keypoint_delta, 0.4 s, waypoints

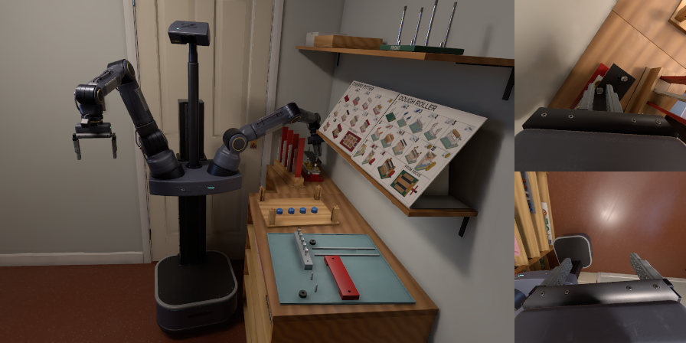R -570 422 1125, 0 100 0, -96 0 -29, 110. L 422 614 1889, 21 94 -27, -80 0 -60, 21. Base. Camera 772, 2 37 93, 100 -7 0

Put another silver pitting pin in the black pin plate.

R500500500500500500500500500 L491413478496500496503500502 B500500500
